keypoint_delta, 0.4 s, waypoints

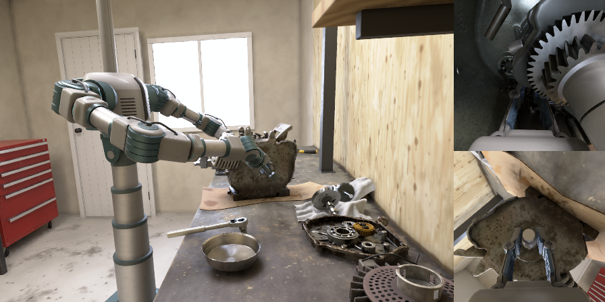R 137 266 1067, 38 52 77, -73 68 -11, 27. L 149 326 1183, 2 13 -99, -100 2 -2, 13. Base. Camera 404, -1 17 99, 100 5 0

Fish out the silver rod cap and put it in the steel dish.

R485514499512468503540467507 L510495503507495499494496499 B500500500
